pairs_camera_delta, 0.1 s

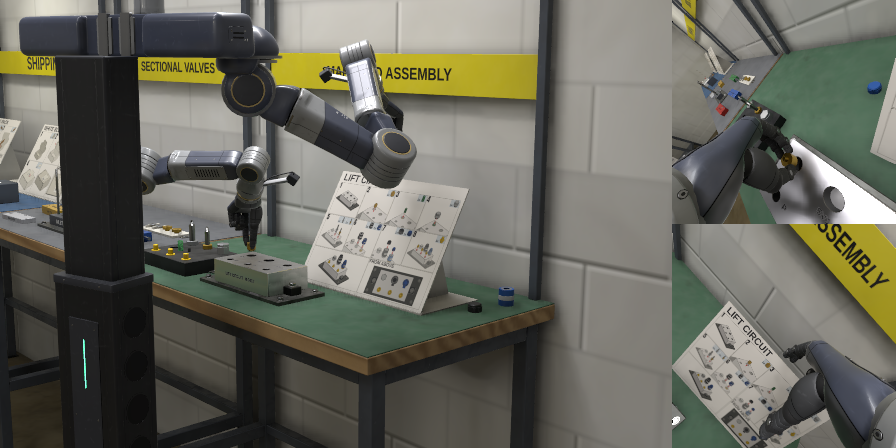R 95 -172 2177, 0 98 18, 54 -15 83, 96, tips 15 -12 123, 24 105 124, 6 106 125, -10 40 66, -21 39 60. L -210 44 2345, -1 98 19, 26 19 -95, 14, tips 15 -33 124, 24 -62 125, 6 -62 125, -10 -42 56, -22 -42 51. Base. Camera 571, 0 -98 -18

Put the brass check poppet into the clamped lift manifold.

R: position x=+0 y=+0 z=+0 rotation rx=+0.0 ry=+0.0 rz=-0.1 thumb thumb_x=+0 thumb_y=+0 thumb_z=+0 index index_x=+0 index_y=+0 index_z=+0 middle middle_x=+0 middle_y=+0 middle_z=+0 ring ring_x=+0 ring_y=+0 ring_z=+0 little little_x=+0 little_y=+0 little_z=+0 | L: position x=-1 y=+6 z=+1 rotation rx=+0.3 ry=-0.2 rz=+0.0 grip=-14 thumb thumb_x=+1 thumb_y=-15 thumb_z=-5 index index_x=-2 index_y=+8 index_z=-2 middle middle_x=+0 middle_y=+7 middle_z=-3 ring ring_x=+0 ring_y=+0 ring_z=+0 little little_x=+0 little_y=+0 little_z=+0 | base forward=+0 left=+0 turn_left=+0.0
